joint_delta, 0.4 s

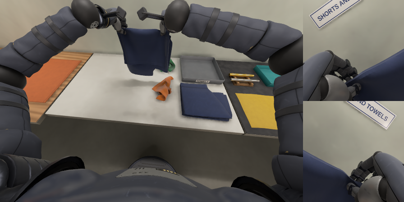R joints 102 20 -88 91 38 -71 82, 679 10 356, 50 13 -86, 86 -1 50, 1, tips 17 45 120, 19 62 126, 4 60 125, -13 54 121, -28 57 109. L joints 89 49 -70 101 45 -60 57, 683 200 356, 50 -14 -86, -86 1 -50, 4, tips 17 -43 122, 22 -62 125, 4 -61 125, -12 -58 121, -28 -58 109. Torso joints 662. Base. Head 6 54. Camera 123 7 564, 58 6 -81, 10 -100 0

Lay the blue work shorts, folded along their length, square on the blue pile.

R503614488575484544491499t503523487i501479491m501492496r501498499l500500500 L499411488510408447583496t503473485i498520492m500509496r500501500l500500500 B500500500
